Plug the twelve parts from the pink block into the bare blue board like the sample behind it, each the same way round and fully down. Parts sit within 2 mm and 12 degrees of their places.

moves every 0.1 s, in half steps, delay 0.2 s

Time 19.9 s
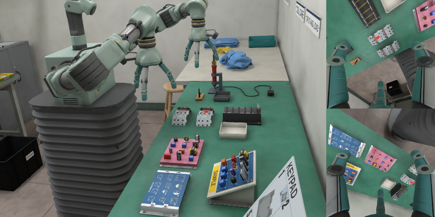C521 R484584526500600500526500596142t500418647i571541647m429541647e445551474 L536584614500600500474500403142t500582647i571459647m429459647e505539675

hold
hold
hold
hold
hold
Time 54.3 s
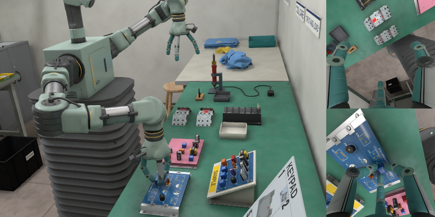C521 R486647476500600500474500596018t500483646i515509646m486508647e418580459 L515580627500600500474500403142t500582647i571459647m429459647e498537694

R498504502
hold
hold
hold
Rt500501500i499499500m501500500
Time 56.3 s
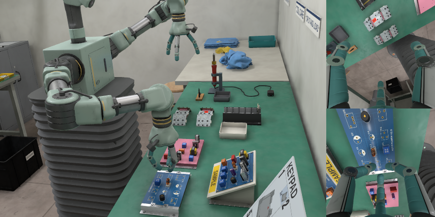C521 R496640488500600500430500571026t500479647i519511646m482510647e432576463 L516580627500600500474500403142t500582647i571459647m429459647e498537694

R570502593500386498500
R564510584500396500500
R552518568500414500500
R539522553500434500500
R522520532502460498500
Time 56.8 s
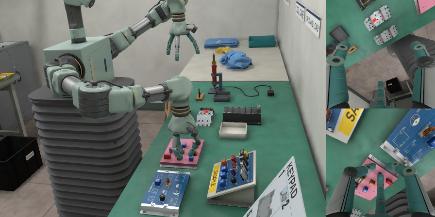C521 R511642507500600500400500497026t500479647i519511646m482510647e451574474 L516580627500600500474500403142t500582647i571459647m429459647e498537694

R507514515
hold
R498500500500500500500
hold
hold
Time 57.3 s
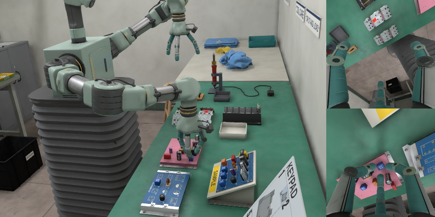C521 R515645512500600500404500473026t500479647i519511646m482510647e454575477 L516580627500600500474500403142t500582647i571459647m429459647e498537694

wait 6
R498498498
hold
hold
hold
R498502500
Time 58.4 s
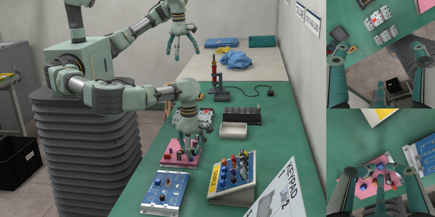C521 R515645512500600500403500474026t500479647i519511646m482510647e455575477 L516580627500600500474500403142t500582647i571459647m429459647e498537694

R498508498
R498516498
R498520500
R498518500
R498512500
R498506500
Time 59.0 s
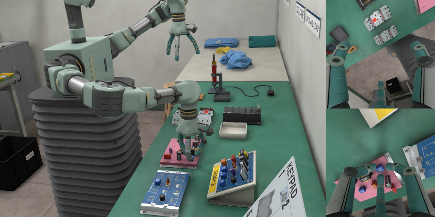C521 R515648512500600500403500474026t500479647i519511646m482510647e455577477 L516580627500600500474500403142t500582647i571459647m429459647e498537694

hold
hold
hold
Rt500505500i497498500m504498500
Ri496498500m505497500
Rt500505500i496498500
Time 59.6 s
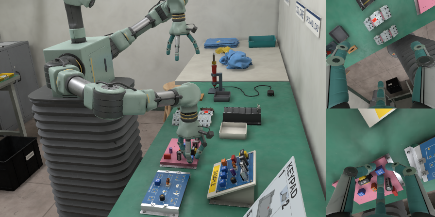C521 R515650512500600500403500474026t500479647i518511646m482510647e455578477 L516580627500600500474500403142t500582647i571459647m429459647e498537694

Rt500505500i496498500m505497500
Rt500500499i496498500m501500499
Rt500500499i496498500
Ri496497500
Rt500505499i498499499m506496498
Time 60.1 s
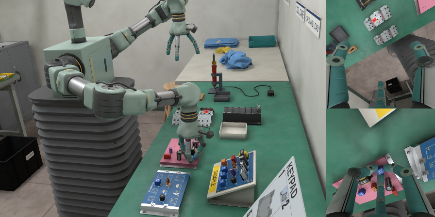C521 R515650512500600500403500474017t500484647i513508647m486509648e455578477 L516580627500600500474500403142t500582647i571459647m429459647e498537694

hold
R498492500
R498486500m504496498
R498474500i498499499
R496462499
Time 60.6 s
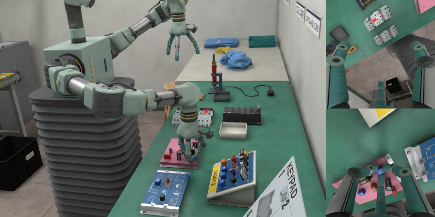C521 R515650512500600500403500474014t500485647i513507647m487509647e455578477 L516580627500600500474500403142t500582647i571459647m429459647e498537694

R486452485
R472450467
R456462442
R441478421
R426492402
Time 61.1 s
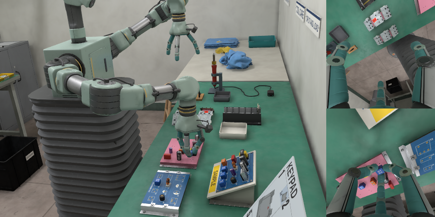C521 R513642508500600500403500474014t500484647i512507647m487509647e450573473 L516580627500600500474500403142t500582647i571459647m429459647e498537694

R417496390
R412498385
R412498385
R417498390
R424498400
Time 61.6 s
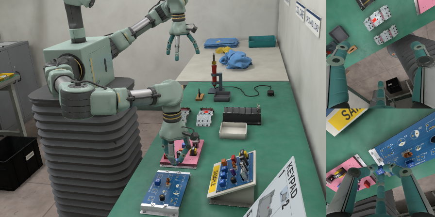C521 R497640487500600500403500474014t500485647i512507647m487509647e429571462 L515580627500600500474500403142t500582647i571459647m429459647e498537694

R439502420
R453508439
R471516463
R486522483
R495518497
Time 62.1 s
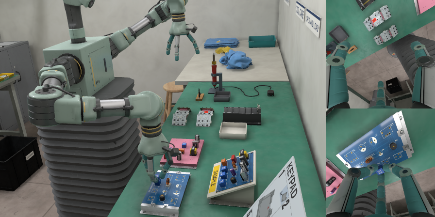C521 R483641469500600501403500474014t500485647i512507647m487509647e414572458 L515580627500600500474500403142t500582647i571459647m429459647e498537694

R498512502
R498506502
hold
hold
R498496502
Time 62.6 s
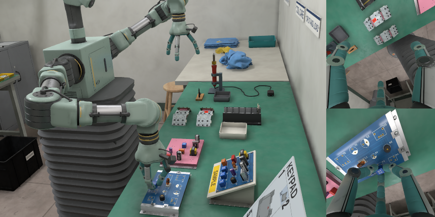C521 R482645467500600500403500474014t500485647i512507647m487509647e414573458 L516580627500600500474500403142t500582647i571459647m429459647e498537694

hold
hold
hold
hold
R499496504
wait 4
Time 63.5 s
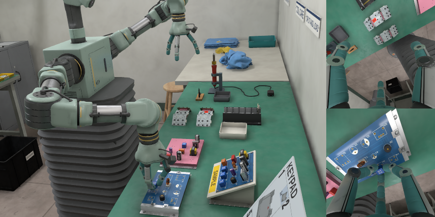C521 R483645468500600500403500474014t500485647i512507647m487509647e414573458 L515580627500600500474500403142t500582647i571459647m429459647e498537694

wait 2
R498500500500502500500
R498504500500504500500
R498508500500506500500
R498508500
R498506502
R498504502
R498504502
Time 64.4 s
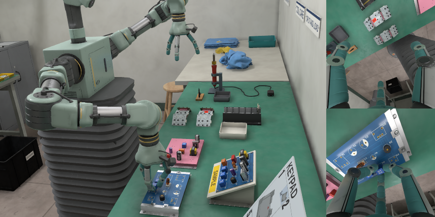C521 R483647467500600500403500477014t500485647i512507647m487509647e414574458 L515580627500600500474500403142t500582647i571459647m429459647e498537694

R498504502
R498504502
R498502502
hold
hold
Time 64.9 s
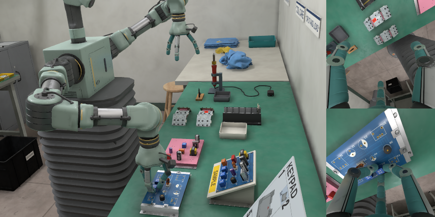C521 R483648467500600500403500477014t500485647i512507647m487509647e414575458 L515580627500600500474500403142t500582647i571459647m429459647e498537694

Rt500502499i498500499m502496499
Rt500501500i499500500m501499500
Rt500499500i501500500m499500500
Rt500498500i502501500m498501500
R498494502t500496500i503502500m497502500
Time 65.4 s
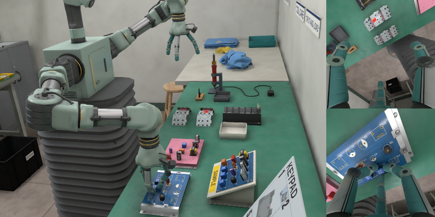C521 R483648467500600500403500477015t500484647i513507647m487509648e414575458 L515580627500600500474500403142t500582647i571459647m429459647e498537694

R498486502t500495500i504503500m496502500
R498474502
R501462504500496498500t500499499m498500499
R509460521500484500500
R524466544500466500500
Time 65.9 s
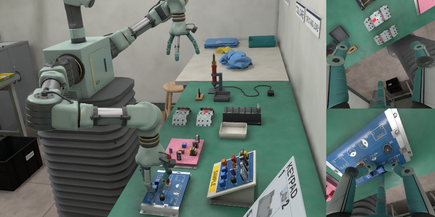C521 R483646467500600500403500477025t500479647i517510647m483511648e414574458 L516580627500600500474500403142t500582647i571459647m429459647e498537694

R544478576498440500500
R560488603498418500500e588482525
R576494626500398500500
R583496641500386500500
R588496650500380500500m500499500
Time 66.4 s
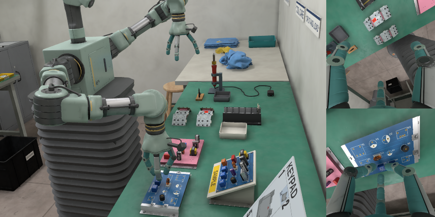C521 R491641480500600500418500443025t500480646i517510647m482511647e426570461 L515580627500600500474500403142t500582647i571459647m429459647e498537694

R588496652500378498500
R584496643500384500500
R577498630502394500500
R561500607502414500500
R545502580502436500500
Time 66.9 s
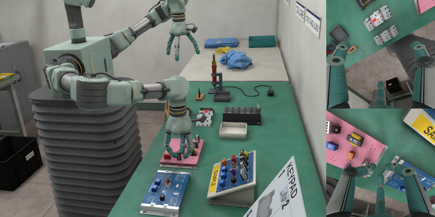C521 R509641510500600499489499401024t500480646i517510647m482510647e453567476 L516580627500600500474500403142t500582647i571459647m429459647e498537694

R525504548500460498500
R511506522
hold
hold
hold
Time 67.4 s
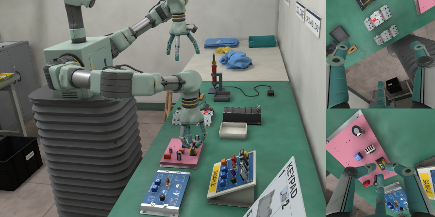C521 R517642524500600500526500404024t500480646i517510647m482510647e461567483 L516580627500600500474500403142t500582647i571459647m429459647e498537694

hold
hold
hold
R498498498
hold
hold
R496498499
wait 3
R498498500t500496500i504502500m496502500
